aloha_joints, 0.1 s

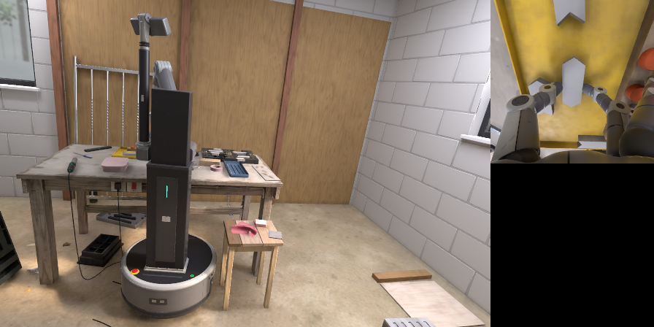R joints -38 33 -8 118 -1 35 7, 463 242 31, 0 -1 -100, 99 15 0, 35, tips 0 -30 176, 30 125 157, 0 29 179, -30 120 161. Torso joints 717. Base. Camera -1557 -324 600, 96 -6 -28, -3 -99 11
[-0.662, 0.569, -0.138, 2.054, -0.018, 0.615, 0.118, 0.23, 0.000, -0.030, 0.176, 0.030, 0.125, 0.157, 0.000, 0.029, 0.179, -0.030, 0.120, 0.161, 0.717, 0.000, 0.000, 0.000]

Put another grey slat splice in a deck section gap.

[-0.661, 0.569, -0.137, 2.056, -0.017, 0.612, 0.118, 0.12, 0.000, -0.019, 0.172, 0.030, 0.118, 0.163, 0.000, 0.012, 0.173, -0.030, 0.117, 0.164, 0.717, 0.000, 0.000, 0.000]
